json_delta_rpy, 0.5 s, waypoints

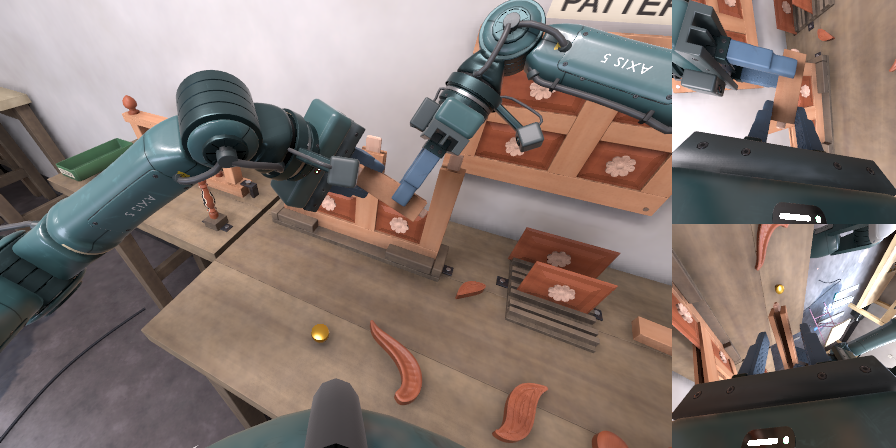R 444 -93 262, -28 51 -82, -87 23 44, 44. L 453 -41 279, 48 -67 -57, -28 51 -82, 31. Base. Head 0 42. Camera 113 0 500, 74 0 -67, 0 -100 0

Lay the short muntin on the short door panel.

{"right": {"position": {"x": -0.2, "y": 0.0, "z": -0.1}, "rotation": {"roll": 0.0, "pitch": 0.0, "yaw": 0.3}, "grip": 0.00}, "left": {"position": {"x": -0.3, "y": -0.2, "z": -0.1}, "grip": 0.00}, "base": {"forward": 0.1, "left": 0.2, "turn_left": 0.0}, "head": {"pan": 0.0, "tilt": -0.2}}
